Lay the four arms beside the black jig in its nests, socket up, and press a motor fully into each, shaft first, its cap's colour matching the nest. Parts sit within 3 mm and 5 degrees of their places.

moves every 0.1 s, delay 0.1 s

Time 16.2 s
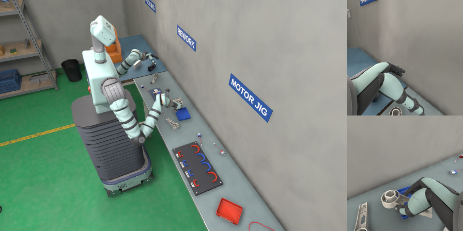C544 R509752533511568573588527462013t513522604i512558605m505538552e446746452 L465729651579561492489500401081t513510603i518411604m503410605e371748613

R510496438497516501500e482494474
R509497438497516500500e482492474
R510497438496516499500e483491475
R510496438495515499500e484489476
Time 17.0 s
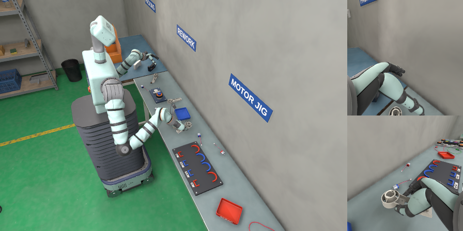C544 R519750479540574554563521425013t513522604i512558605m505538552e431737429 L465729650579561492489500401081t513510603i518411604m503410605e371748613

R510497439494511496500e486486482
R510496438493511495500e487486484
R510496438493510495500e489487486
R509498443494509496500e491489489
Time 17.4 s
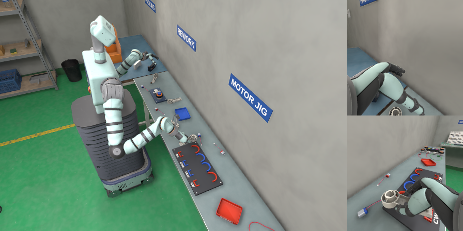C544 R525749452551576540551511415013t513522604i512558605m505538552e425731421 L465729650579561492489500401081t513510603i518411604m503410605e371748613

R508500448494509496500e494492493
R506504462495507497500e496496497
R502509481
R500509493499501499500t501511497i502488497
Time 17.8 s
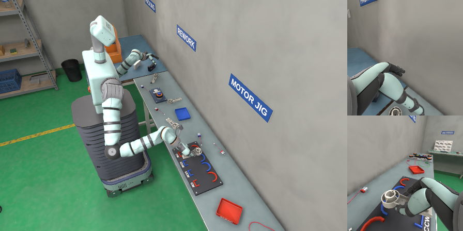C544 R529750430559576528541501409013t513522604i512558605m505538552e422727417 L465729650579561492489500401081t513510603i518411604m503410605e371748613

R499505498t501507498i502492498
Rt500506499i501493499m500500501
R499499500m500500502
Ri501494499
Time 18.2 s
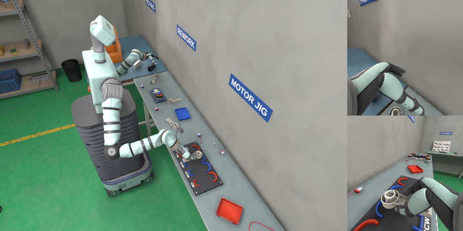C544 R529753428560575527541500409014t513521604i513557605m505538552e421727418 L465729650579561492489500401081t513510603i518411604m503410605e371748613

hold
hold
hold
hold
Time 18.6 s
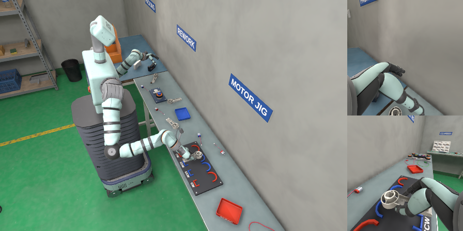C544 R529753428560575527541500409014t513521605i513558606m505538554e422728418 L465729650579561492489500401081t513510603i518411604m503410605e371748613

hold
R498498501
R498498502
hold
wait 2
